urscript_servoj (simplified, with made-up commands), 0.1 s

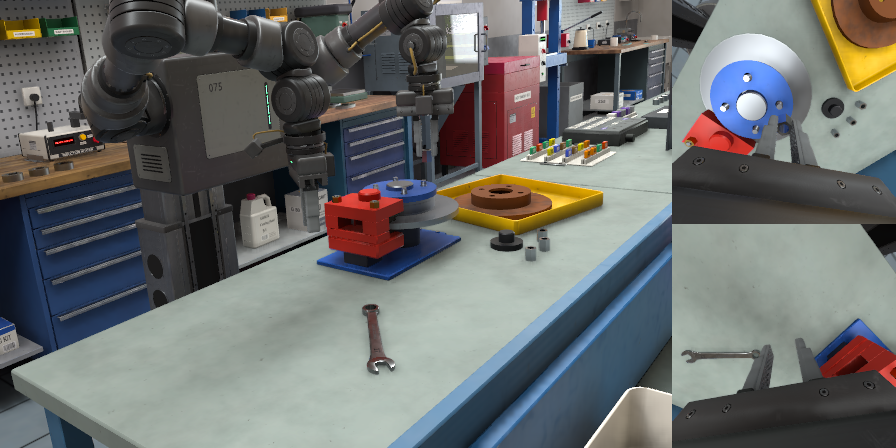R joints 117 23 -111 117 -70 18 130, 459 -160 143, 0 0 -100, -79 61 0, 32. L joints 127 25 -115 114 -68 27 117, 473 183 203, 1 0 -100, 87 50 0, 18. Torso joints 711. Base. Camera 1210 -950 459, -63 72 -29, 76 64 -7
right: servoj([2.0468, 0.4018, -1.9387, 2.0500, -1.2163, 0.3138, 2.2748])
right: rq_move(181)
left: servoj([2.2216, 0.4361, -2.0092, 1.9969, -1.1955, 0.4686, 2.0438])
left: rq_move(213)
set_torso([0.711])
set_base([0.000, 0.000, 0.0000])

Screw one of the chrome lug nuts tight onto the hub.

right: servoj([2.0471, 0.4020, -1.9391, 2.0496, -1.2166, 0.3143, 2.2739])
left: servoj([2.2101, 0.4403, -2.0068, 2.0313, -1.1865, 0.4533, 2.0657])
left: rq_move(231)
set_base([0.000, 0.000, -0.0002])
